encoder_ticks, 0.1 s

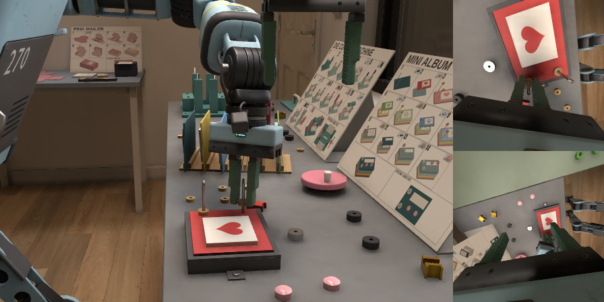R joints 128 47 -91 97 -81 97 -40, 522 -260 276, 0 0 -100, -100 0 0, 87. L joints 115 -4 -113 76 -80 62 140, 462 -98 55, -5 -11 -99, -89 46 -1, 17. Torso joints 416. Base. Camera 373 -842 348, 8 96 -27, 100 -8 0
3503,2581,1017,3147,1129,3156,1598,87,3361,2001,765,2917,1135,2757,3640,17,416,0,0,2048

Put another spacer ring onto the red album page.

3503,2581,1017,3147,1129,3156,1597,87,3345,1996,756,2906,1125,2746,3639,0,416,0,0,2048
